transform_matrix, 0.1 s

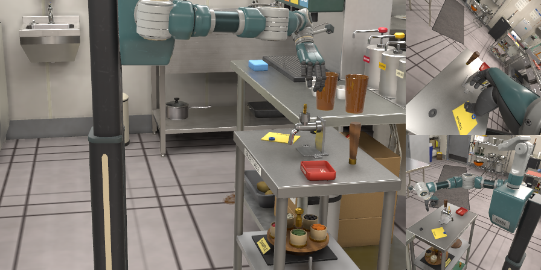R 561 130 181, 0 0 -100, 23 -97 0, 43, tips 15 17 125, 24 76 125, 6 76 126, -10 41 66, -21 39 60. Base. Camera 115 -1923 652, 4 95 -30, 100 -4 1
matrix: 0.974 0.225 0.001 0.561 0.225 -0.974 -0.002 0.130 0.001 0.003 -1.000 0.181; gripper: 0.043; thumb: 0.015 0.017 0.125; index: 0.024 0.076 0.125; middle: 0.006 0.076 0.126; ring: -0.010 0.041 0.066; little: -0.021 0.039 0.060
base: 0.000 0.000 0.000

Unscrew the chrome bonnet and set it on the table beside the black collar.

matrix: 0.961 -0.275 -0.001 0.548 -0.275 -0.961 -0.003 0.092 0.000 0.003 -1.000 0.184; index: 0.024 0.075 0.125; little: -0.021 0.039 0.059
